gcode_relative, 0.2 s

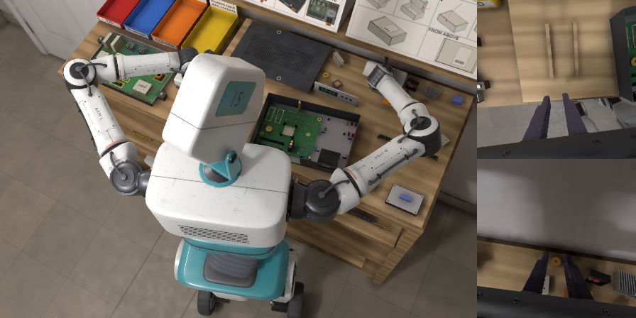R 688 -431 51, 67 -21 -71, -30 -95 0, 32. L 421 170 107, -1 0 -100, -25 -97 0, 26. Base. Camera -377 -226 1448, 42 17 -89, 17 -98 -10

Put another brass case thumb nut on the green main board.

T1 G91 G1 X0.0 Y0.0 Z-1.1
